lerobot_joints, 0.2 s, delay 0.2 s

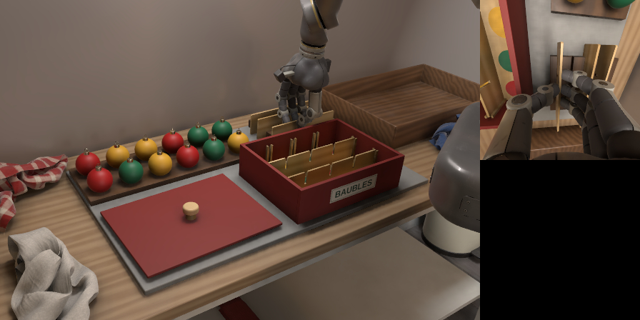R joints 21 48 -16 99 17 35 -36, 561 -321 84, 11 -5 -99, 89 -43 12, 0, tips 0 -12 175, 30 9 178, 0 9 178, -30 10 178. Torso joints 817. Base. Camera 92 783 628, 44 -75 -49, -86 -52 3
{"j1.pos": 20.7, "j2.pos": 47.6, "j3.pos": -16.2, "j4.pos": 99.3, "j5.pos": 17.5, "j6.pos": 34.5, "j7.pos": -36.3, "grip.pos": 0, "thumb_x.pos": 0.0, "thumb_y.pos": -11.8, "thumb_z.pos": 175.1, "index_x.pos": 30.3, "index_y.pos": 8.8, "index_z.pos": 177.8, "middle_x.pos": 0.0, "middle_y.pos": 9.2, "middle_z.pos": 177.8, "ring_x.pos": -30.3, "ring_y.pos": 9.6, "ring_z.pos": 177.7, "t1.pos": 816.9, "forward.pos": 0.0, "left.pos": 0.0, "turn_left.pos": 0.0}

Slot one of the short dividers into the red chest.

{"j1.pos": 18.5, "j2.pos": 40.0, "j3.pos": -19.2, "j4.pos": 100.5, "j5.pos": 12.0, "j6.pos": 42.0, "j7.pos": -36.6, "grip.pos": 0, "thumb_x.pos": 0.0, "thumb_y.pos": 13.3, "thumb_z.pos": 160.8, "index_x.pos": 30.3, "index_y.pos": -6.8, "index_z.pos": 170.9, "middle_x.pos": 0.0, "middle_y.pos": -4.5, "middle_z.pos": 171.1, "ring_x.pos": -30.3, "ring_y.pos": -3.3, "ring_z.pos": 172.1, "t1.pos": 817.0, "forward.pos": 0.0, "left.pos": 0.0, "turn_left.pos": 0.0}
